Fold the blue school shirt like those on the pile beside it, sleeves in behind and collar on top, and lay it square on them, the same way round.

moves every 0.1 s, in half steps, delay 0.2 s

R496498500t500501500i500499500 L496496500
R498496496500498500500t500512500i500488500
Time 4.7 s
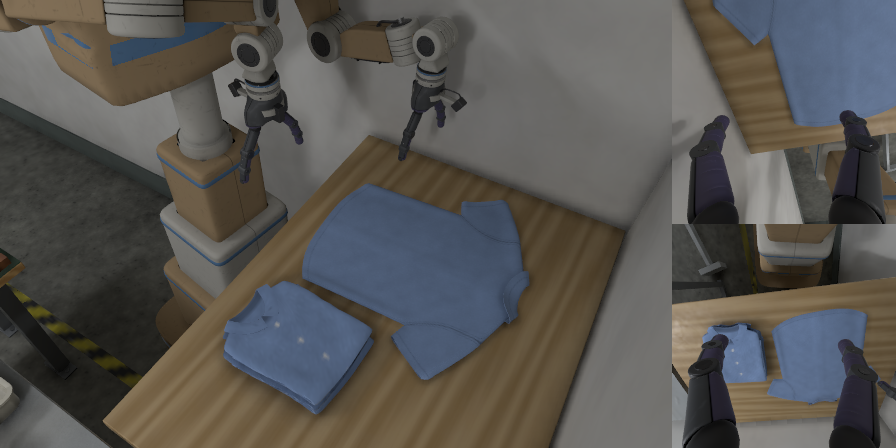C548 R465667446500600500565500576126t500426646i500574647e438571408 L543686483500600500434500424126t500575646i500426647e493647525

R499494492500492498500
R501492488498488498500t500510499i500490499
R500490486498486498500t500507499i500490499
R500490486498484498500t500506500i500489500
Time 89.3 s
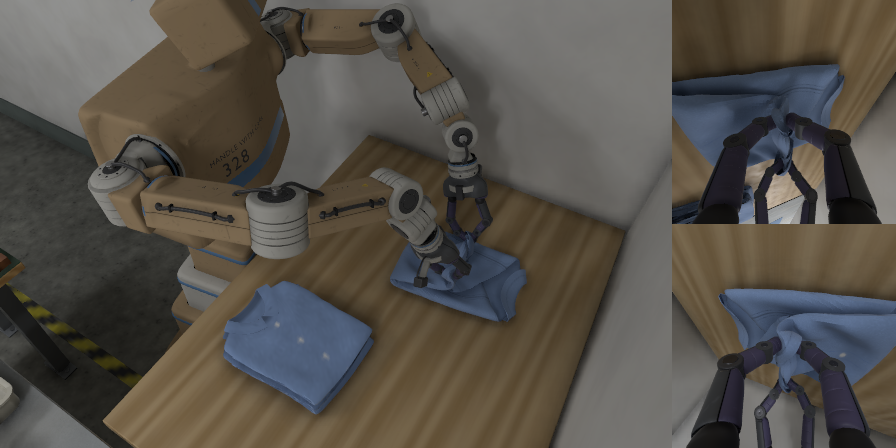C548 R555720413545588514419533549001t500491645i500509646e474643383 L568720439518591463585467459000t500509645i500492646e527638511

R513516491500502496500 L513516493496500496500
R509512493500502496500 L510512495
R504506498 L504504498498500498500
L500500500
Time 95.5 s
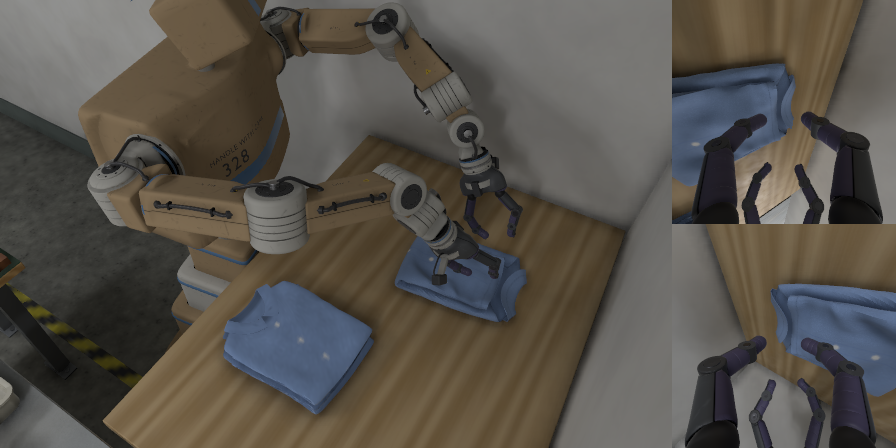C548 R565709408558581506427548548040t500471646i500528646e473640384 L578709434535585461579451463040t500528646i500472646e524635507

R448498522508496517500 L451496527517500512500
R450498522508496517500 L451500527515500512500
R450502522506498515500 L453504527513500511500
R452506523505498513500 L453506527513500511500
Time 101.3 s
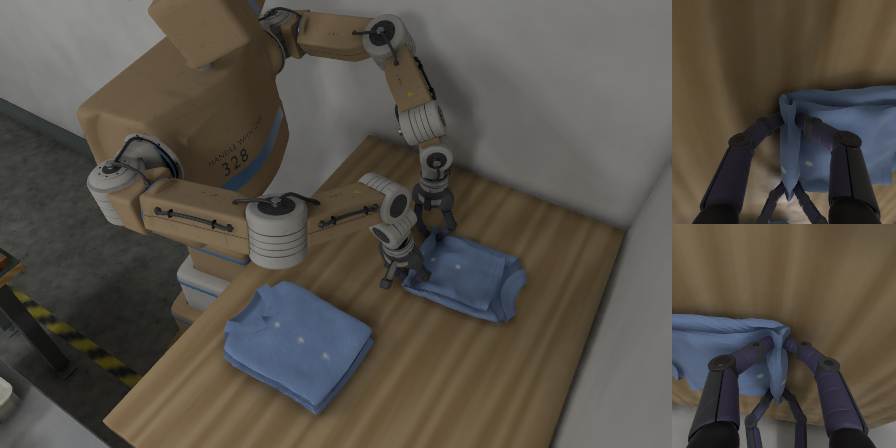C548 R533731421520596519412509547004t500482645i500503646e474647382 L550731451506600493588491454006t500519645i500496647e523640503

hold
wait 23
R500496496498500500500 L502494500500500500500
R505488493498500498500 L508486497498500498500
R509480493497502494500 L512478497495500494500
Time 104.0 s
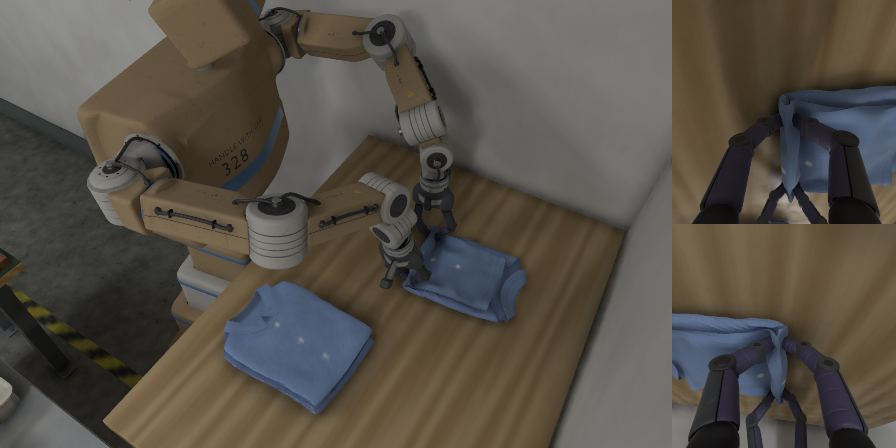C548 R533731421520596519412509547004t500483645i500503646e474647382 L550731451506600493588491454002t500516644i500497646e523640503

R511474493497502492500 L511474495495500494500
R513468491497502492500 L513468495495500492500
R515466490497500492500 L513466493495500492500
R515464490497500492500 L517464492493500493500
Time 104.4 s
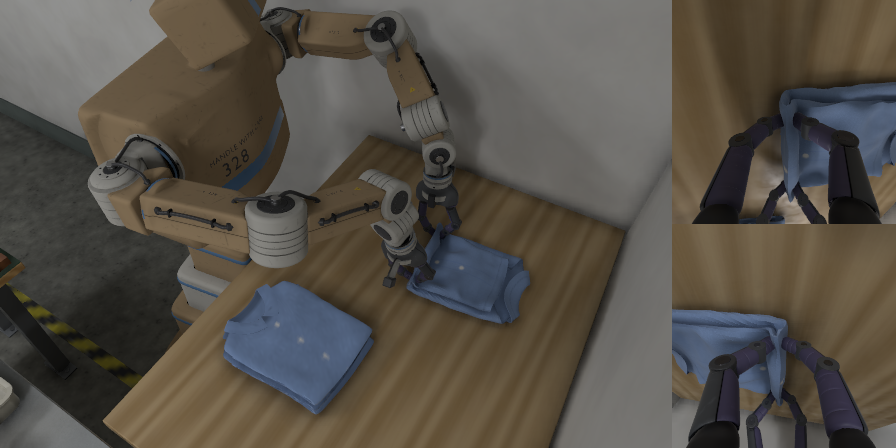C548 R536728419524596518413513548003t500483645i500503646e473645381 L552728450509599490588488454002t500516644i500497646e523638504

R517462490495502490500e499476506 L517462492493500493500
R517458490495502490500 L517460492493500493500
R517456490497502490500 L517456492491500493500
R517454490497502490500 L517454492491500493500
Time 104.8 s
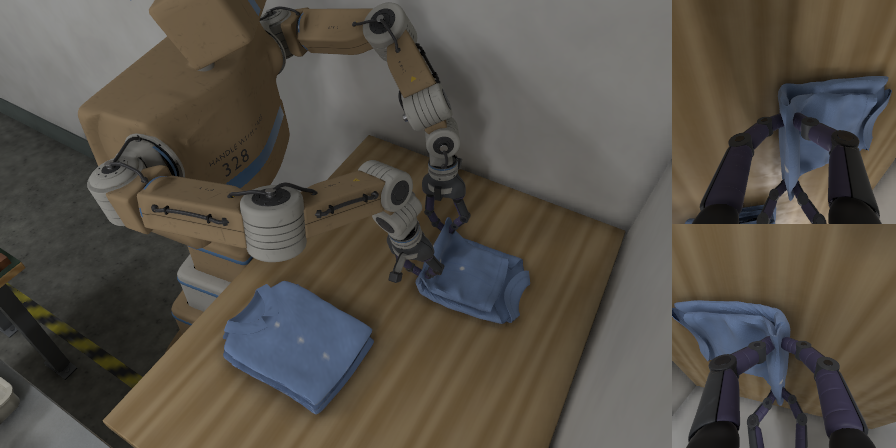C548 R540720417530594514415520548003t500483645i500503646e472639381 L557720448515598486587480454002t500516644i500497646e522633505

R517450490497500490500 L517450492493500493500
R515448490497500492500 L517448492493500493500
R515446490497502492500 L515446492491500493500
R513444493497502490500 L513444495491500493500
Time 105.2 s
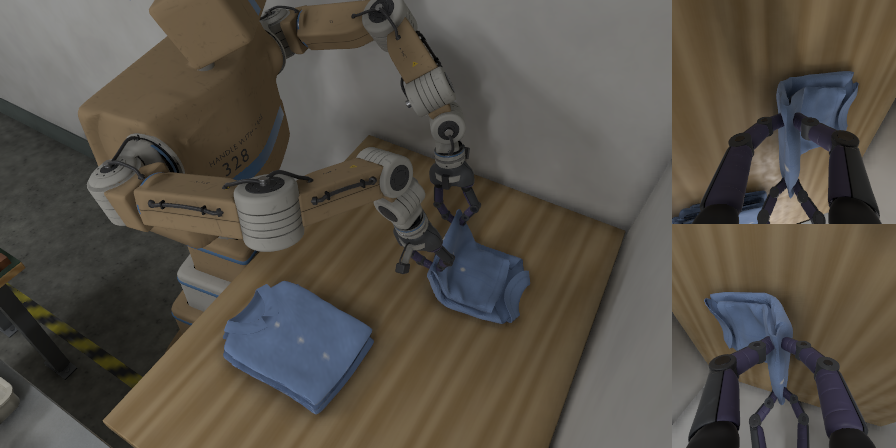C548 R544712415535593513416526548003t500483645i500503646e471636381 L561711446519596481586474456002t500516644i500497646e522629507

R511444495497502490500 L512444497493500495500
R509442493497500492500 L510442497493500495500
R510440495497500494500 L510440495e484476498
R506438497498500496500 L508440497496500496500e481474492
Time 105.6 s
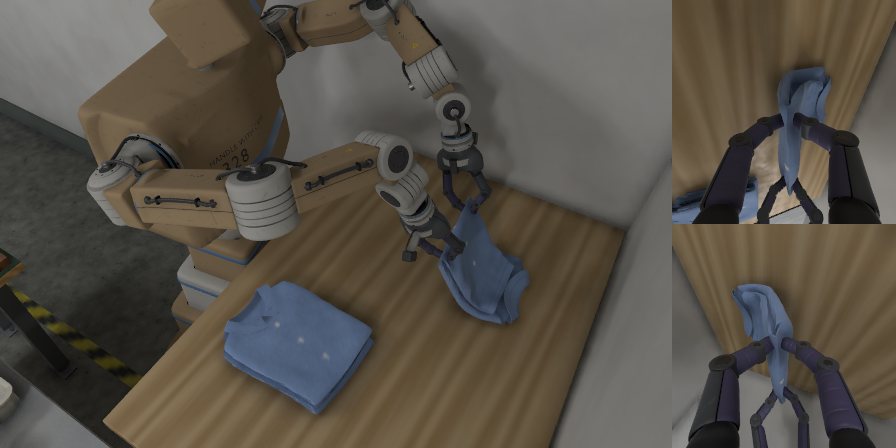C548 R548700413541590510418532549003t500483645i500503646e470630382 L564700444523594475584468457002t500516644i500497646e521624509

R504440498498502496500 L504440500
R500440500 L502440502496500498500
R496442500498500498500 L498440502
R492444503 L492442503498500498500
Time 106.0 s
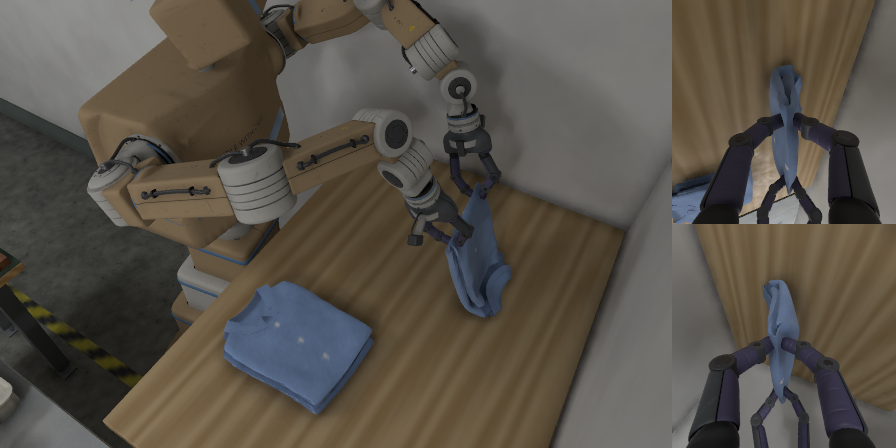C548 R550688412544589509420535548003t500483645i500503646e468624384 L566688443525593473584465458002t500516644i500497646e518618509

R488446503 L486446503
R484450504500500502500 L483450506500500502500
R481454506502500504500 L481454506502500504500
R477456507503500506500 L479458506503500506500
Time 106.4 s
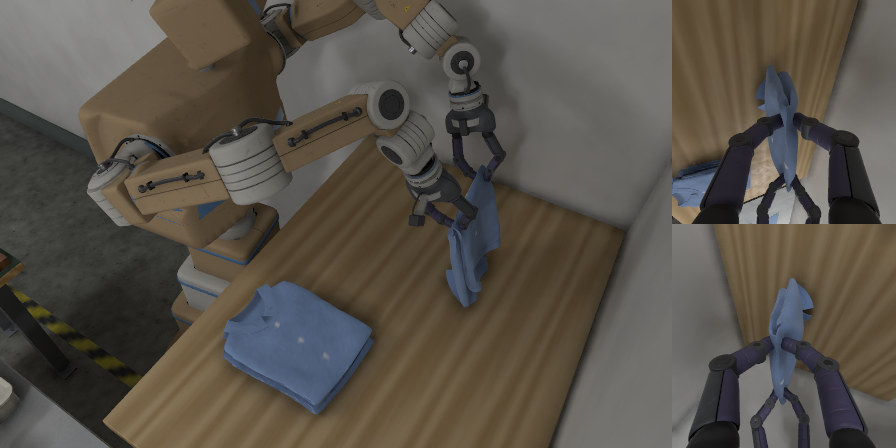C548 R549677412545589508420536548003t500483645i500503646e466618387 L566677443526592471583463458002t500516644i500497646e514613510

R475460507501500506500e488472523 L477460507503500506500
R475462507501498506500e486468522 L475462509503500506500
R475466507503498506500e488474519 L475466509505500506500
R477470507503500506500e490480517 L477470509
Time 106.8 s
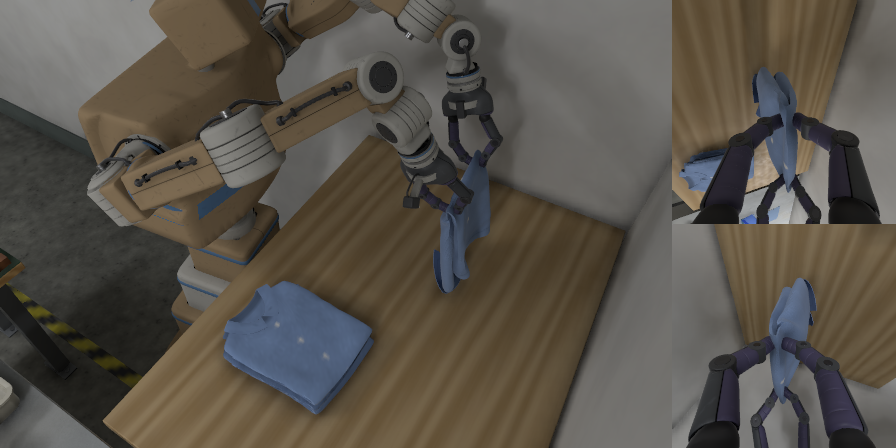C548 R544667413541591509419532548003t500483645i500503646e463611392 L561667444522594473585468458002t500516644i500497646e509608507

R476472505501500506500e490482517 L477474507502500504500
R478474504500500504500e492484515 L479476508502500504500
R482480504500500504500 L483480506502500504500
R488488503 L488488503
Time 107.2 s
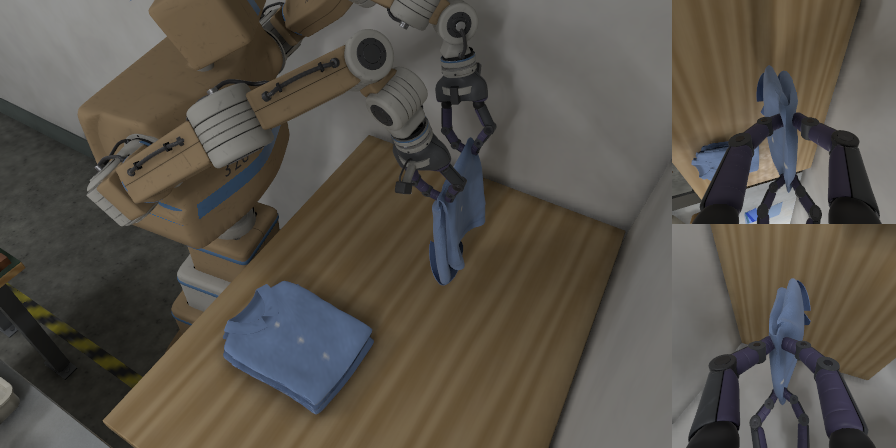C548 R540661414538592511417528548003t500483645i500503646e460606394 L557661445519595475586471457002t500516644i500497646e505606505

hold
hold
hold
hold
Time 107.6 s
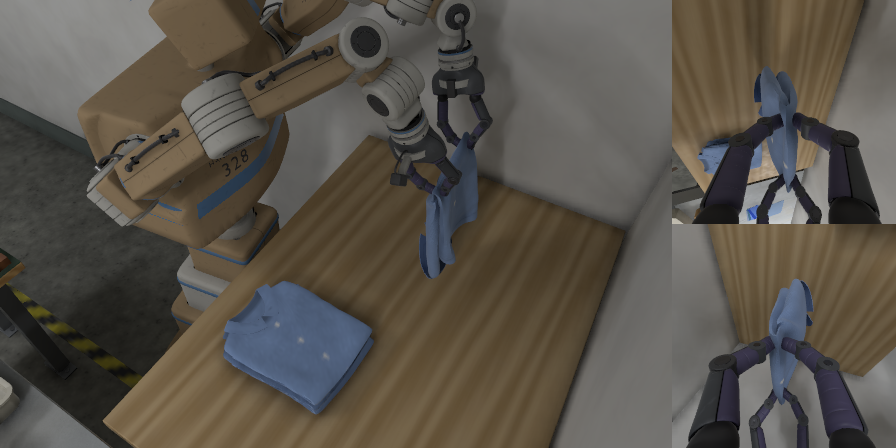C548 R539659415537592511417527548003t500483645i500503646e459605395 L555659446518595475586473457002t500516644i500497646e504605504

hold
L494498505
hold
hold
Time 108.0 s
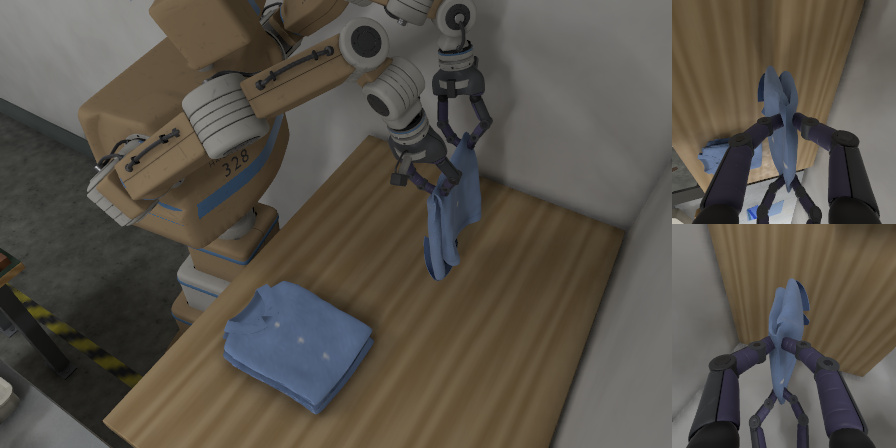C548 R539659415536592511417527548003t500483645i500503646e459605395 L555659446518595476586473457002t500516644i500497646e504605504

hold
hold
hold
hold
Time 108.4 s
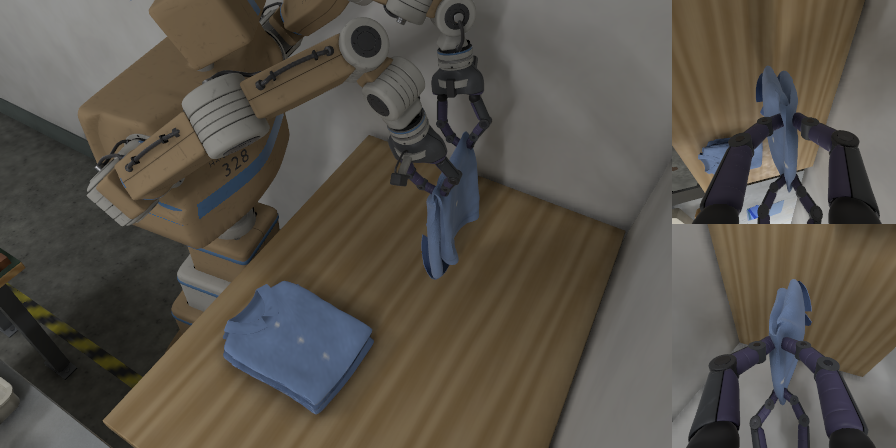C548 R539659415536592511417527548003t500483645i500503646e459605395 L555659446518595475586473457002t500516644i500497646e504605505

hold
hold
hold
hold
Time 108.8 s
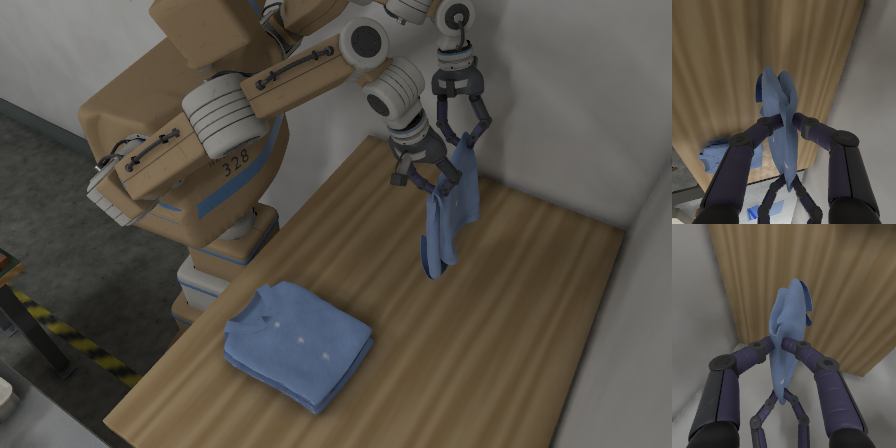C548 R539659415536592511417527548003t500483645i500503646e459605395 L555659446518595476586473457002t500516644i500497646e504605505

hold
hold
hold
hold
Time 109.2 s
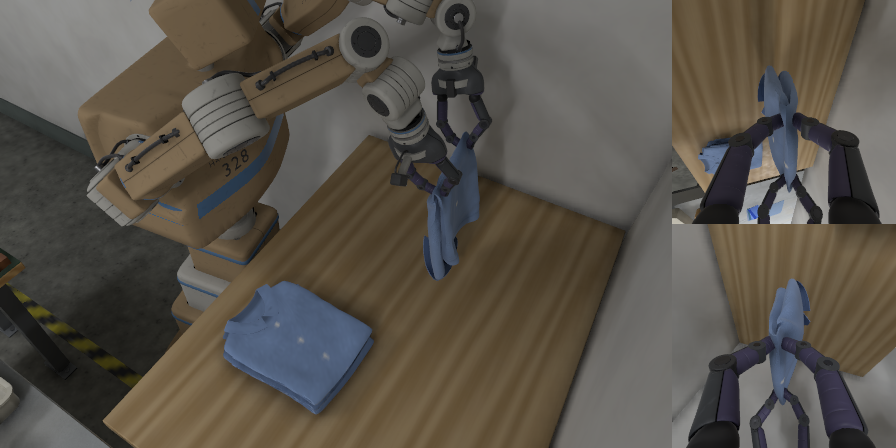C548 R539659415536592511417527548003t500483645i500503646e459605395 L555659446518595476586473457002t500516644i500497646e504605505

hold
hold
hold
hold
hold
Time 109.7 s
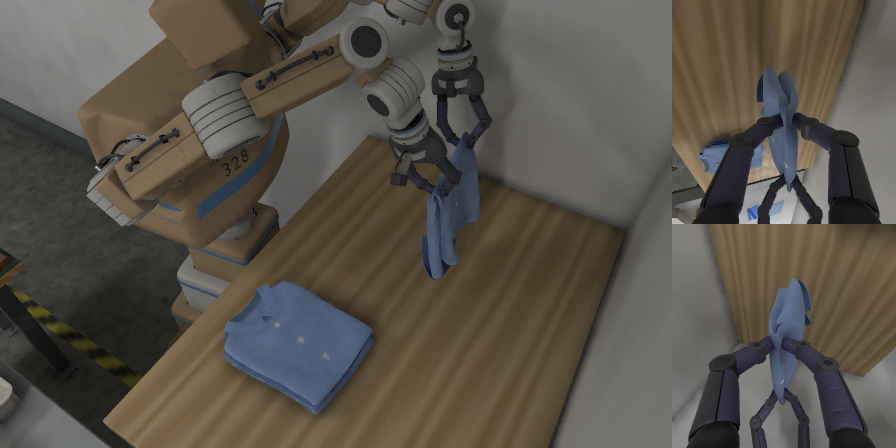C548 R539659415536592511417527548003t500483645i500503646e459605395 L555659446518595476586473457002t500516644i500497646e504605505

hold
hold
hold
hold
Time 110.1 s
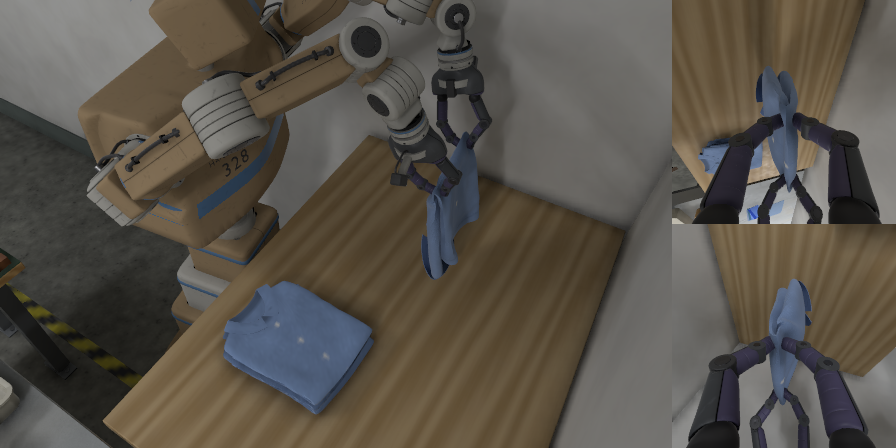C548 R539659415536592511417527548003t500483645i500503646e459605395 L555659446518595476586473457002t500516644i500497646e504605505

hold
hold
hold
hold
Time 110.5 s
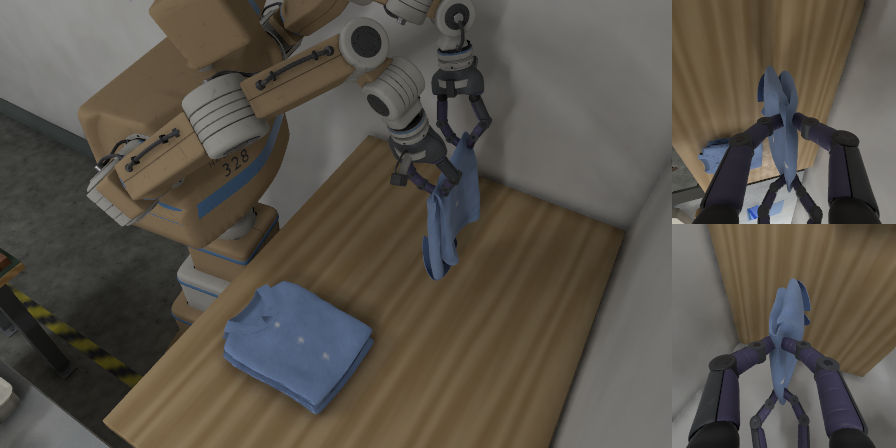C548 R539659415536592511417527548003t500483645i500503646e459605395 L555659446518595476586473457002t500516644i500497646e504605505

B500498498
B500488487
B498473470
B497460454
B496450443
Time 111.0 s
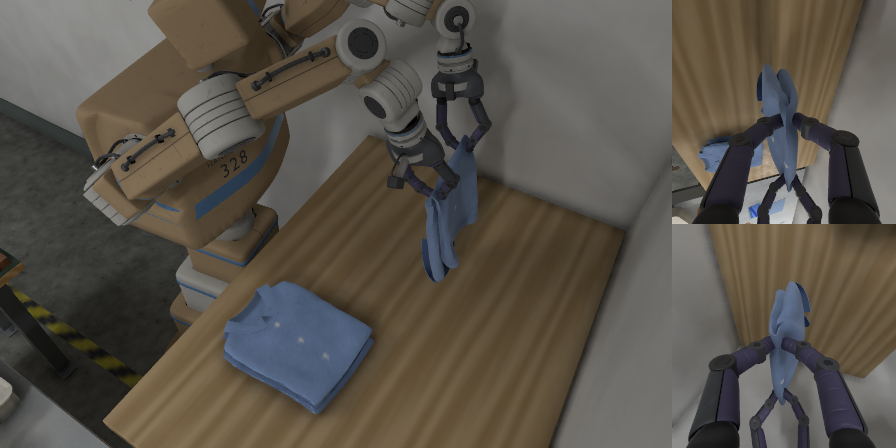C548 R536659410536593509418527550003t500483645i500503646e457605393 L554659441517595474585473455002t500516644i500497646e503605502

B495447440
B495452445
B497464458
L503500514 B499479476
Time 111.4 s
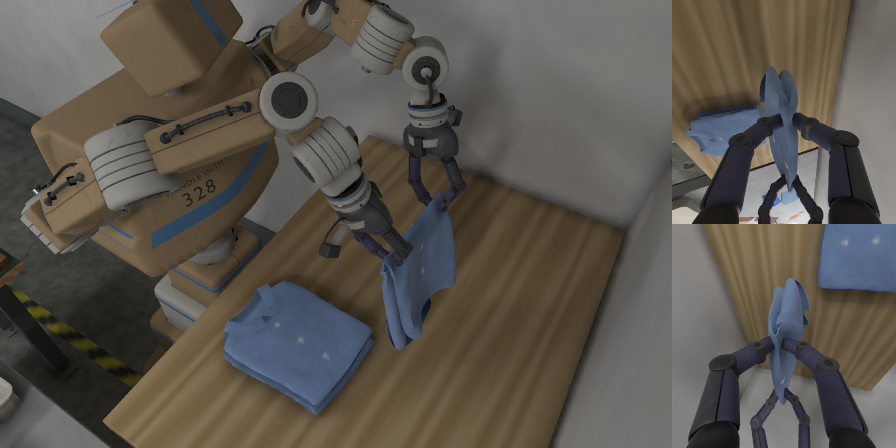C548 R513659374538592504427527563003t500483645i500503646e435605372 L535659401513595473576473442002t500516644i500497646e496605473

hold
hold
R498498502500500500500
hold
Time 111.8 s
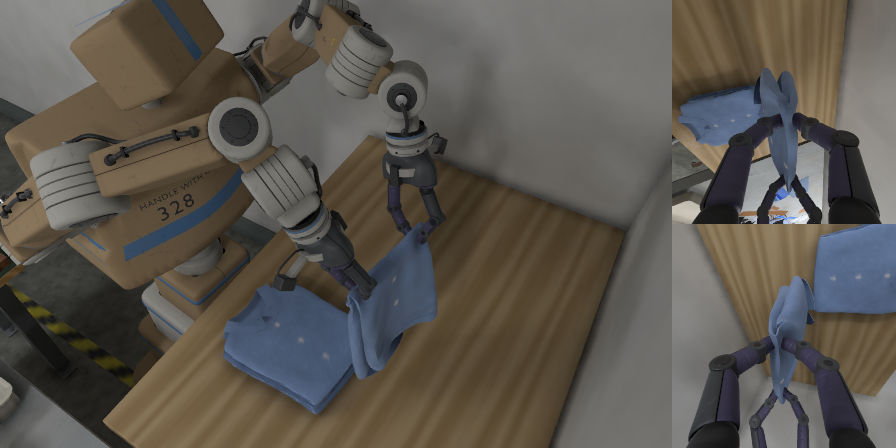C548 R504659363538592502431527567003t500483645i500503646e422605364 L528659389512595472573473437002t500516644i500497646e492605460

hold
hold
hold
hold
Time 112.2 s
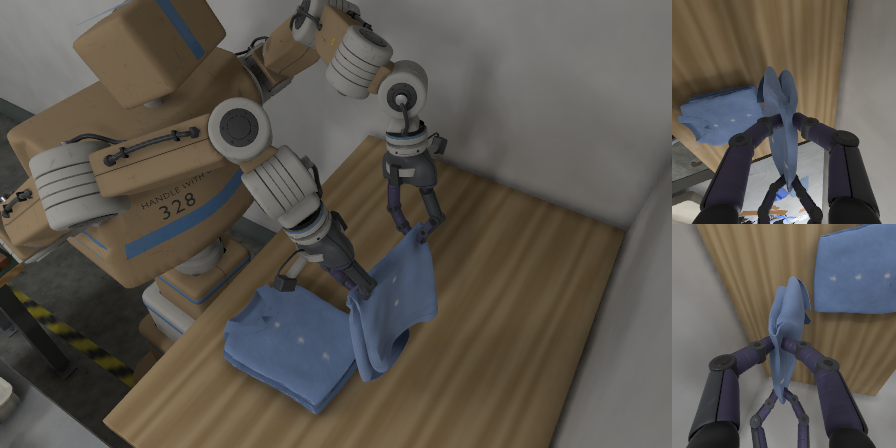C548 R503659363538592502431527567003t500483645i500503646e422605363 L527659389512595472573473437002t500516644i500497646e492605459

hold
hold
hold
hold
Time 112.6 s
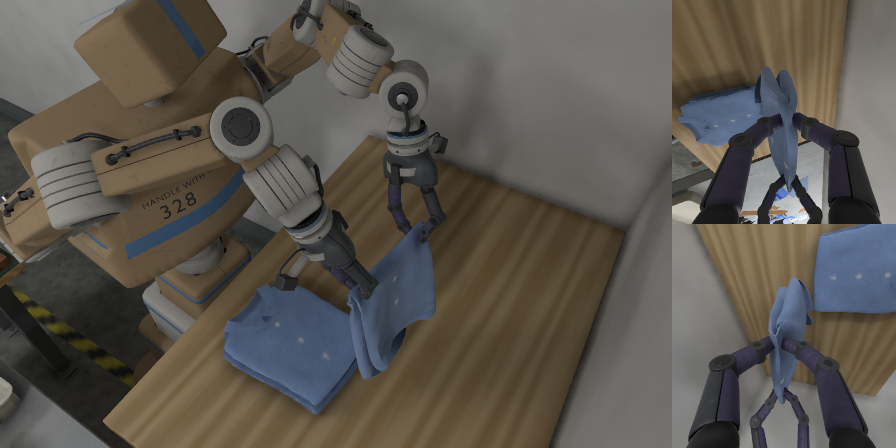C548 R504659363538592502431527567003t500483645i500503646e422605363 L527659389512595472573473437002t500516644i500497646e492605459

hold
hold
hold
hold
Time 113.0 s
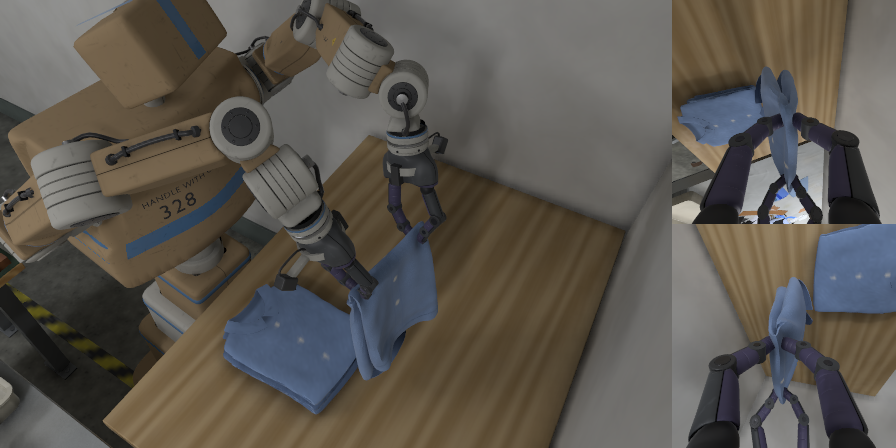C548 R504659363538592502431527567003t500483645i500503646e422605363 L527659390512595472573473437002t500516644i500497646e492605459

hold
hold
hold
hold
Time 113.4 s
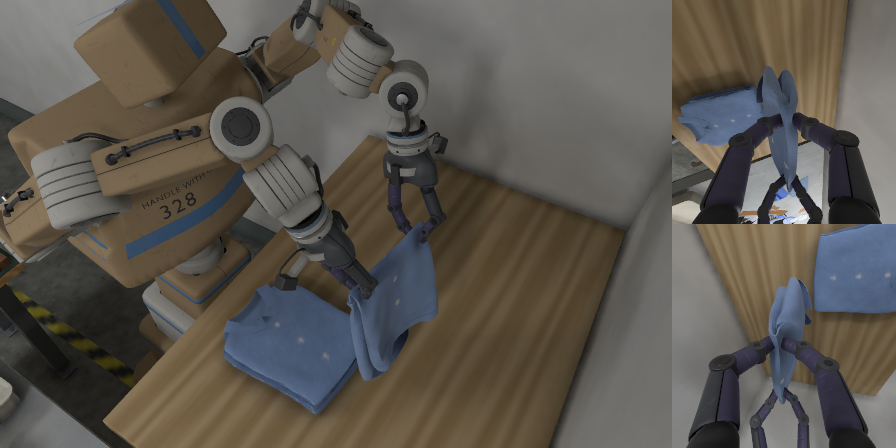C548 R504659363538592502431527567003t500483645i500503646e422605363 L527659390512595472573473437002t500516644i500497646e492605459

hold
hold
hold
hold
hold
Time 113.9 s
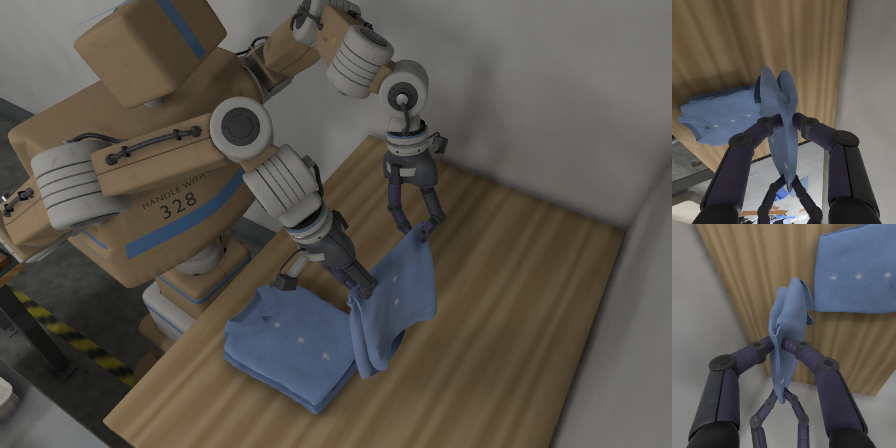C548 R504659363538592502431527567003t500483645i500503646e422605363 L527659390512595472573473437002t500516644i500497646e492605459

hold
hold
hold
hold
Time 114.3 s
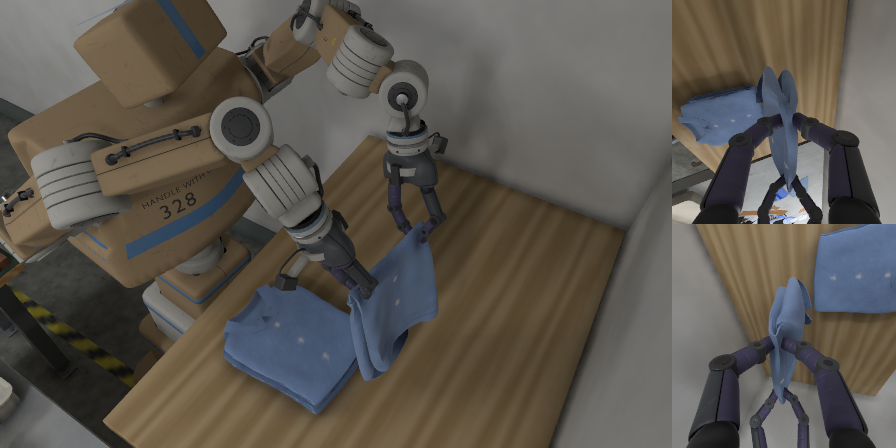C548 R504659363538592502431527567003t500483645i500503646e422605363 L527659389512595472573473437002t500516644i500497646e492605459

hold
hold
hold
hold
hold
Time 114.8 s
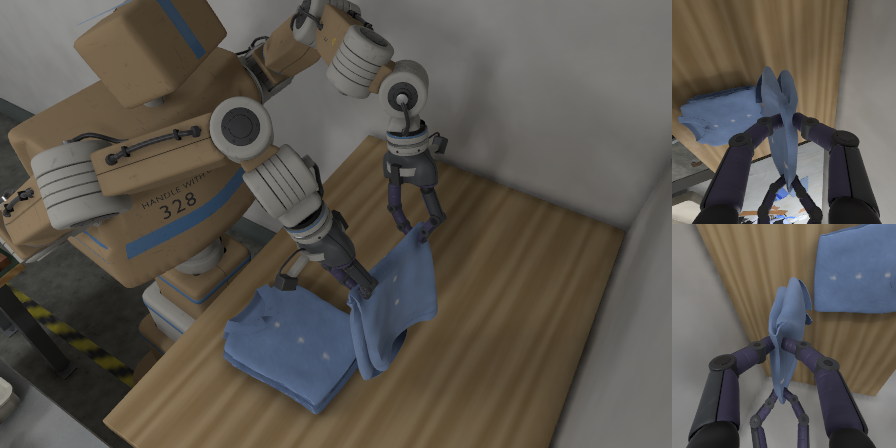C548 R504659363538592502431527567003t500483645i500503646e422605363 L527659389512595472573473437002t500516644i500497646e492605459

hold
hold
R488498503 L489498505
R481496506500498502500 L479496508500500502500
R473494507e485490492 L471494509
